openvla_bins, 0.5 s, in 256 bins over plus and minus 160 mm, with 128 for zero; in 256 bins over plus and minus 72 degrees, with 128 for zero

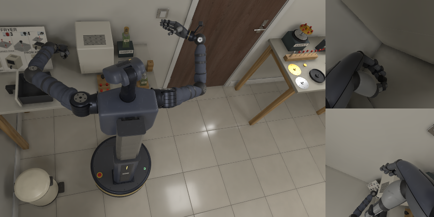R 20 -489 1417, -90 16 -40, -36 -80 48, 96, tips 15 -12 123, 21 106 124, 4 106 125, -13 107 122, -28 104 102. L -714 -382 1712, -19 46 87, -23 84 -49, 11, tips 15 -32 124, 24 -58 125, 6 -58 125, -10 -42 57, -22 -41 52. Base. Camera 2351, 18 -46 -87

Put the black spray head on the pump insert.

128 128 128 128 128 128 255 128 128 128 128 128 128 128 128 128 128 128 128 128 128 128 160 188 64 122 143 156 0 128 125 127 128 129 128 128 130 127 128 127 128 128 127 127 128 128 128
